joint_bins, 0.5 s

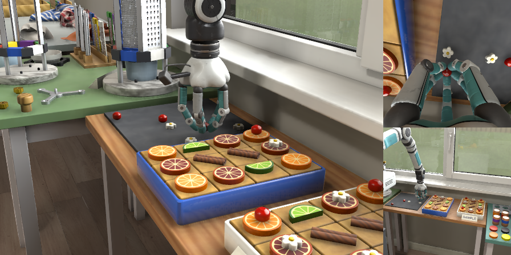R joints 6 68 83 0 30 -54, 634 -65 45, 0 0 -100, 68 73 0, 16, tips 0 -16 147, 15 -5 147, 9 13 147, -10 13 147, -16 -5 147. Torso joints 802. Base. Camera 212 -940 400, 38 85 -35, 91 -41 -1

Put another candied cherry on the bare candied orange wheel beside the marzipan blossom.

128 125 130 128 129 128 2 128 128 128 128 128 128 128 128 128 128 128 128 128 128 128 128 128 128 128
